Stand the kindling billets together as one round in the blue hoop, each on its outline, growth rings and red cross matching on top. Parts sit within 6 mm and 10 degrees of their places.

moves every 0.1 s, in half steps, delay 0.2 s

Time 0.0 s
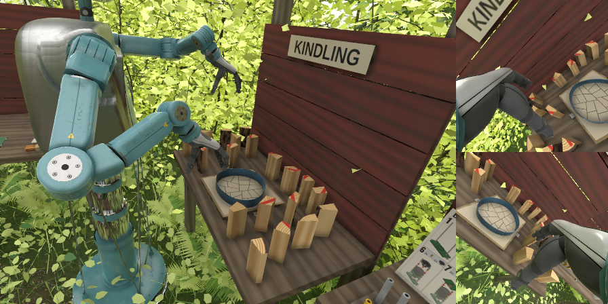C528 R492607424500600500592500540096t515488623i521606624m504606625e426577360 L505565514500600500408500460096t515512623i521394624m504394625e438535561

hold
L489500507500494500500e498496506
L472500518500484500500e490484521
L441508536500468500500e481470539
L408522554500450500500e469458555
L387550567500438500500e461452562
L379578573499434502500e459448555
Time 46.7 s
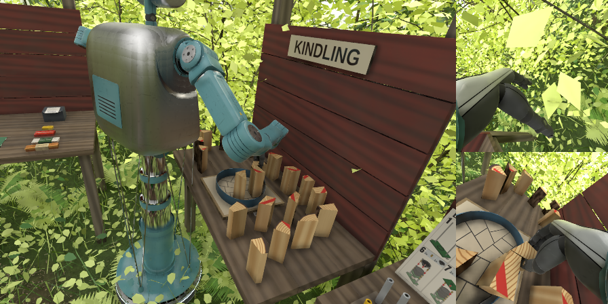C528 R547638492501600498483503599027t516523624i522565625m504564625e518575410 L394615642500600500479500402096t515512623i521394624m504394625e332534586

R500476500t500498500i500502500m500503500
R500464500t500495500i500506500m500507500
R502458501t500497500m500507500
R503468505500510500500t500499500
R508484509500524500500t500502500
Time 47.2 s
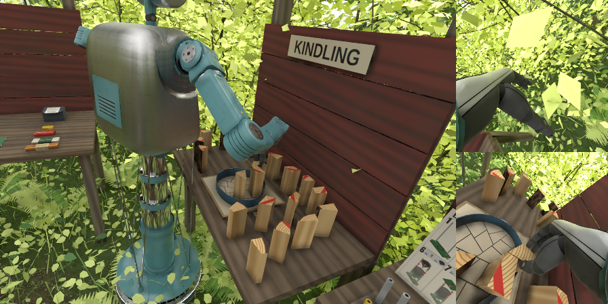C528 R547632492501600498483503599036t515519625i522570625m504570626e520572409 L394615642500600500479500402096t515512623i521394624m504394625e332534586

R516494518500546500500
R521500525500566500500i499500500e465548517
R524500531501576498500e453566531
R526500532501580498500e449576549
R527500533503580500500e452576564
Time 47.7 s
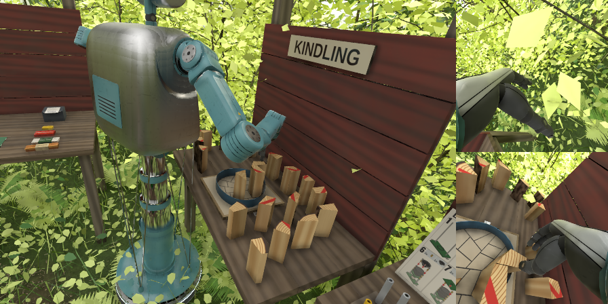C528 R550629496500600497515503599038t515520625i522573625m504573626e516576410 L394615642500600500479500402096t515512623i521394624m504394625e332534586

R527500533503582500500e455574579
R527500533500582500500e459568593
R526500532498582499500
R526500532500580497500
R526500532500580497500
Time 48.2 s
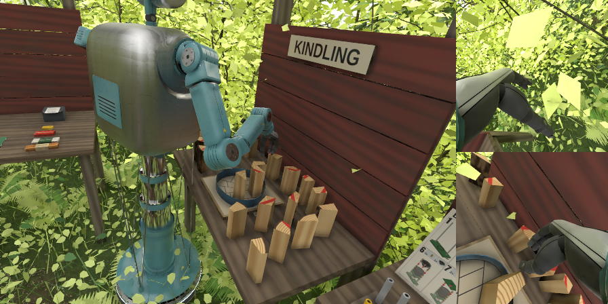C528 R557629505499600499577502563038t515520625i521573625m504573626e504596428 L394615642500600500479500402096t515512623i521394624m504394625e332534586

R526500532498580499500
R524502533500580500500e519506602
R527506533500580500500e544490584
R530508530498580499500e538484592
R527512530498578499500e519482602
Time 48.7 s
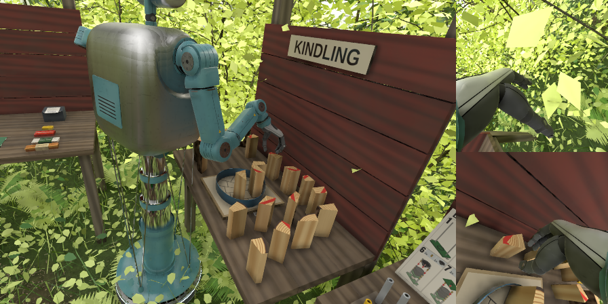C528 R564629514499600500599501487038t515520625i521573625m504573626e503603461 L394615643500600500479500402096t515512623i521394624m504394625e332534586

R521516531500572497500e513476600
R515514523500556497500
R510510513498536499500
R506506505500516500500
hold
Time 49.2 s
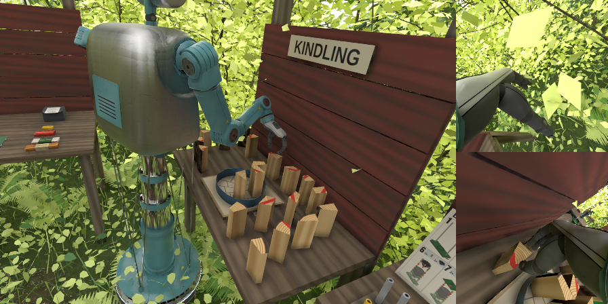C528 R570632521500600500575500434038t515520625i521573625m504573626e507598480 L394615643500600500479500402096t515512623i521394624m504394625e332534586

hold
R500500500500500500500
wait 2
Rt500495500i500506500m500505500
Rt500490500i500511500m500511500
Rt500485500i500516500m500516500
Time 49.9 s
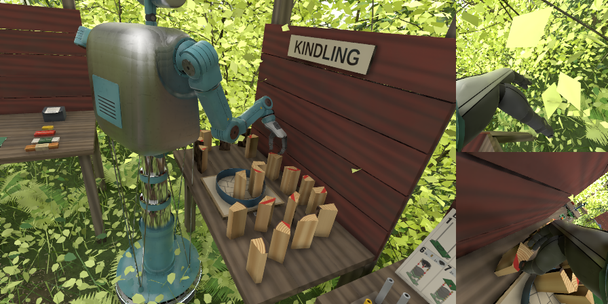C528 R571633522500600500570500429040t515519625i521574625m504574626e507597483 L394615642500600500479500402096t515512623i521394624m504394625e332534586

Rt500485500i500514500m500514500
hold
Ri500504500
hold
hold
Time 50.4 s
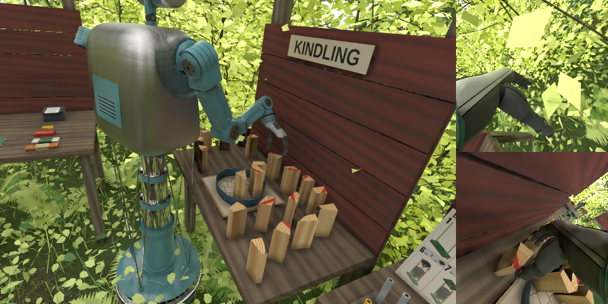C528 R571633522500600500570500429075t515502625i521591626m504591626e507597483 L394615642500600500479500402096t515512623i521394624m504394625e332534586

R498504499
R498512499500502500500
R500524500
R500536500
R500538500
R500530500
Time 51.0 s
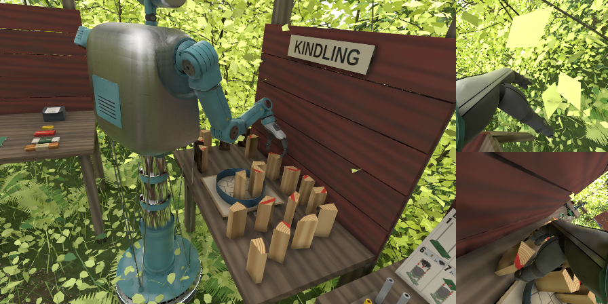C528 R571636521500600500570500428076t515501625i521592626m504591626e506597483 L394615642500600500479500402096t515512623i521394624m504394625e332534586

R500518500
R500508500
hold
hold
Rt500502500i500498500m500497500
